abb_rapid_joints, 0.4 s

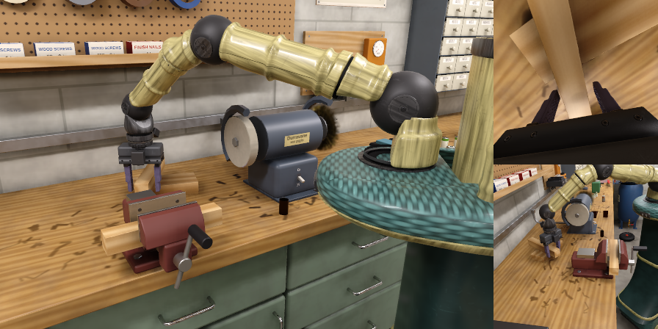R joints 7 69 -17 62 20 51 50, 676 -165 955, 0 0 -100, -97 -24 0, 64. Torso joints 830. Camera 179 754 1366, 21 -92 -33, -97 -22 0
MoveAbsJ [7.4,69.2,-16.6,61.8,19.9,51.5,50.2], vmax, fine, tool0;
g_MoveTo 63.8;
Set_torso [830.0];

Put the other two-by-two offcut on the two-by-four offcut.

MoveAbsJ [7.2,68.5,-16.8,62.5,19.8,51.6,50.1], vmax, fine, tool0;
g_MoveTo 63.7;
